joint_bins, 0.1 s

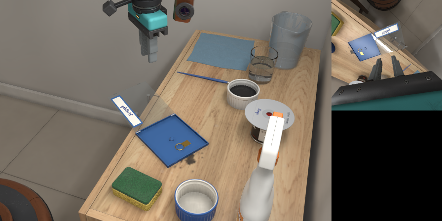R joints 6 -1 98 0 83 -11, 644 -55 188, 0 1 -100, -9 100 1, 27. Camera 365 -780 669, 31 69 -65, 91 -41 -1

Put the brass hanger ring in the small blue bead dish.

135 131 129 129 126 118 63
